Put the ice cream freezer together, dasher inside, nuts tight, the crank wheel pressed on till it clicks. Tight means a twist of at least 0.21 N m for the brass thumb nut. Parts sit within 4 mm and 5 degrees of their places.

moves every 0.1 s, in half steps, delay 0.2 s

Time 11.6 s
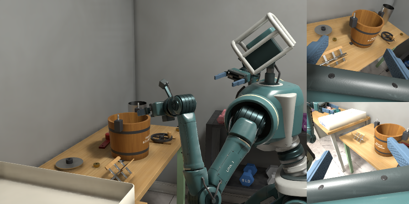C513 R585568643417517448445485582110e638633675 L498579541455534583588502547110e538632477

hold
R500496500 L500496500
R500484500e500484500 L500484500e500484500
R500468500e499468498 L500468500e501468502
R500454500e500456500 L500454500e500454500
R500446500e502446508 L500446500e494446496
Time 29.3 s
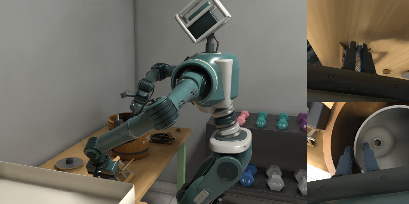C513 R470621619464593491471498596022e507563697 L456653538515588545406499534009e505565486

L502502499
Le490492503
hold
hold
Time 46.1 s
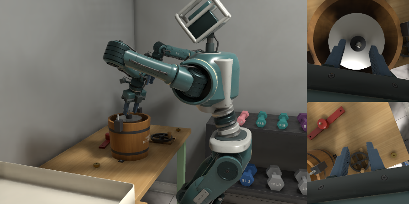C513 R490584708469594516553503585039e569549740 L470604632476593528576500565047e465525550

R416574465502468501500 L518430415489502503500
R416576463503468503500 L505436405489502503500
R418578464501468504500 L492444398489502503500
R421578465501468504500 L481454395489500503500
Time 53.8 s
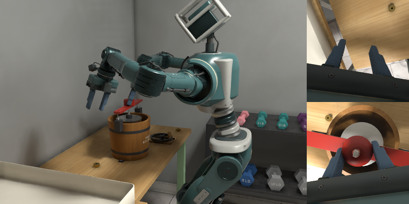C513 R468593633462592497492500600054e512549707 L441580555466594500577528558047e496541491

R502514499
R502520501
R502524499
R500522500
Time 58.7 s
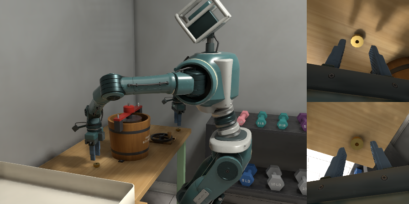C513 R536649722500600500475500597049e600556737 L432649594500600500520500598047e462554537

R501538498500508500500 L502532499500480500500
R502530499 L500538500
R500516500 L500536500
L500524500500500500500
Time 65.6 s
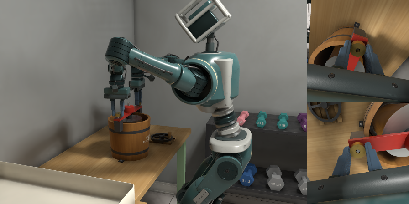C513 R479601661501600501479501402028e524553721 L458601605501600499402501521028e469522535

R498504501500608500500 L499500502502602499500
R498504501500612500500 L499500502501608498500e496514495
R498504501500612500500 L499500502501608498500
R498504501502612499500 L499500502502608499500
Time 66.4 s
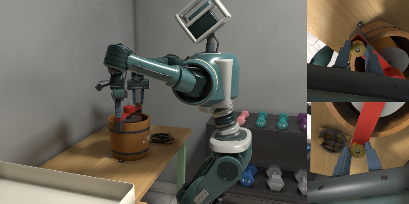C513 R478601661500600501401500489028e524553721 L458602605500600499488501599028e467528533

R498504501501614498500 L499500502500608500500
R498504501499614498500 L499500502500608500500e498510499
R498504501499612498500e502494499 L499500502502606499500
R498504501499612498500 L499500502501606498500
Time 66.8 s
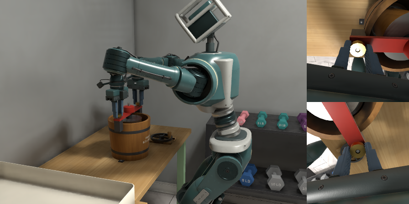C513 R478601661500600501422499562028e524553721 L458602605501600499560500580028e466531532

R500504500499612498500 L499500502501608498500
R500504500499612498500 L499500502501608498500e498508499
R500504500499612498500 L498500501502608499500
R500504500499612498500 L498500501501606498500
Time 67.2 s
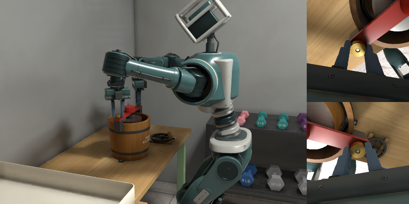C513 R478601661500600501489499599028e524552721 L458602605501600499599500516028e466533532

R499504498499614498500 L498500501499608498500
R498504499499614498500 L499500502500608500500e498508501
R498504499499612498500 L499500502499606498500
R498504499499612498500 L499500502499606498500
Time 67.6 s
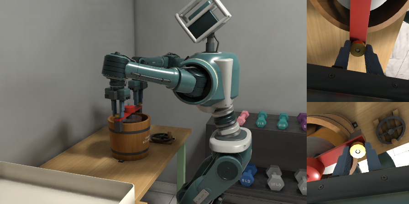C513 R478602661500600501563499578028e524552721 L458602605501600499582499442028e465535531

R498504499499612498500 L499500502501608498500e499508496
R498504499499606498500 L499500502501602498500
R498504499499580498500 L499500502499576498500
R498504499499548498510 L499500502500546500510
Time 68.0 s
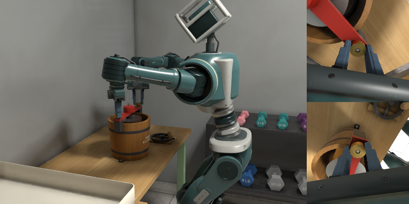C513 R478602661500600501600500501028e524551721 L458602605501600500509499400028e465537531

R498504499499524498500 L499500502500522500500
hold
hold
R502500499500492500500 L500500500500492500500
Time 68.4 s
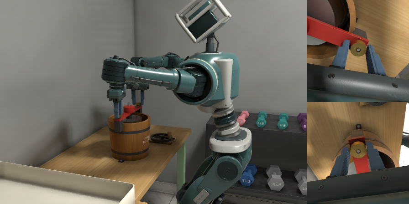C513 R478602661500600501596500471038e524552721 L458602605501600500480500402038e465538531

R502500499500454500500 L500500500500452500500
R500500500500412500500 L500500500500410500500e502488501
R500500500498388501500 L500500500500388500500
R500500500498384501500e503498503 L500500500500384500500
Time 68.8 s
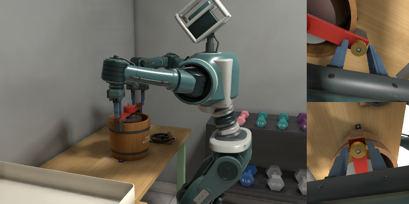C513 R478602661500600501598500483038e524552721 L458602605501600499492500400038e465538531

R501500502499384502500 L500500500500384500500
R500498500501384502500 L500500500500384500500
R500500500500384500500 L500500500500384500500e503486503
R500500500500384500500 L498500499500384500500
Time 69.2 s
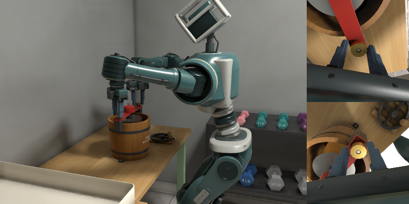C513 R478602661500600501581499559038e524552721 L458602605501600500567499426038e465536531

R501500502498384501500 L498500499498384501500
R501500502499382502500 L500500500498382501500
R500500500499382502500e500496500 L500500500500382500500e504484505
R500500500500384500500 L500500500501384502500
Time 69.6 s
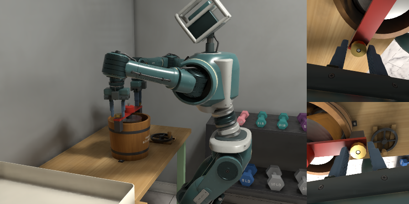C513 R478602661501600501511499599038e524553721 L458602605501600499600499500038e466534532

R500500500500384500500 L500500500501384502500
R500500500500384500500 L500500500500384500500
R500500500498384501500 L500500500500384500500e504484505
R500500500498384501500 L502500499498384501500
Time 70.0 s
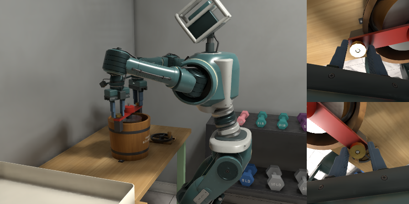C513 R478602661501600501433500574038e524553721 L458602605501600500567500574038e467531532

R498500501499384502500 L502500499498384501500
R498500501501384502500 L499500498500384500500
R500500500500382500500e500496500 L499500498500382500500e507480504
R500500500500382500500 L500498500500384500500
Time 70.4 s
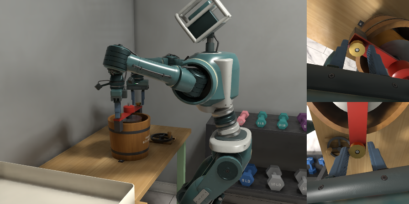C513 R478602661500600501400500501038e524554721 L458602605501600499491501600038e467528533

R500500500498384501500 L500498500500384500500
R500500500498390501500 L500500500500390500500
R500500500500416500500 L500500500500416500500
R500500500500448500500 L500500500500448500500
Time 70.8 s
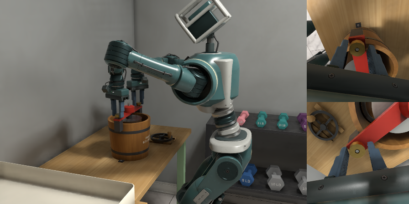C513 R478602661500600501433501426038e524554721 L458602605501600500420501560038e469524534

R499500498500476500500 L502500499500476500500
hold
hold
R500500500500500500479 L500500500500500500479
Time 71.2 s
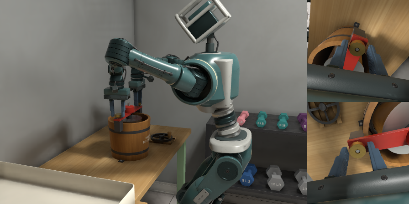C513 R478602661501600501470501405038e524554721 L458602605501600500402501521038e469523534

hold
hold
R500500500
hold
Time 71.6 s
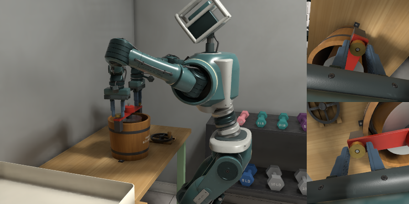C513 R478602661501600501470501404030e524554721 L458602605501600500402501520029e469523534

hold
R500500500500546500500 L498500501500546500500
R500500500500594500500 L498500501500592500500e496510499
R500500500500616500500 L498500501500614500500
R500500500500616500500 L498500501500616500500
